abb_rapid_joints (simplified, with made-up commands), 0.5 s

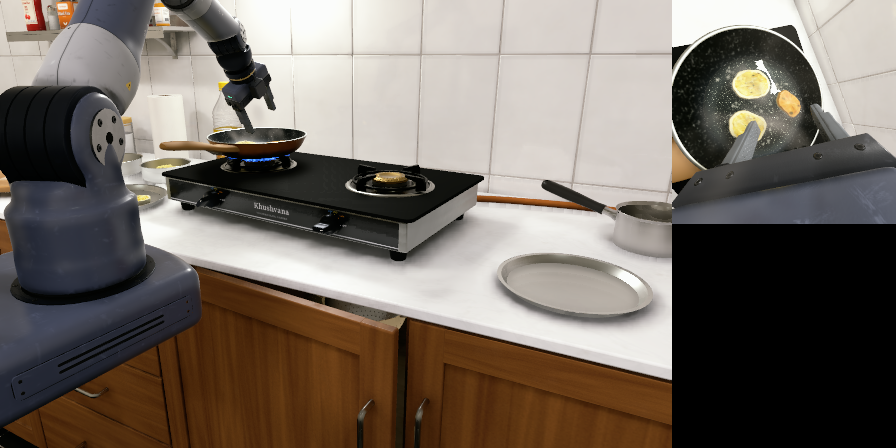R joints -27 51 58 -11 37 126, 693 298 1078, 55 16 -82, 83 -9 55, 76. Torso joints 590. Base. Camera -238 -602 1242, 76 56 -33, 58 -81 -1
MoveAbsJ [-27.2,50.8,58.1,-10.6,36.7,126.2], v10, fine, tool0;
g_MoveTo 75.6;
Set_torso [590.1];
Set_base [0.0,0.0,0.0];

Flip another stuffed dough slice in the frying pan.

MoveAbsJ [-22.5,47.7,72.7,36.7,20.2,120.6], v400, fine, tool0;
Set_base [0.0,0.1,0.0];
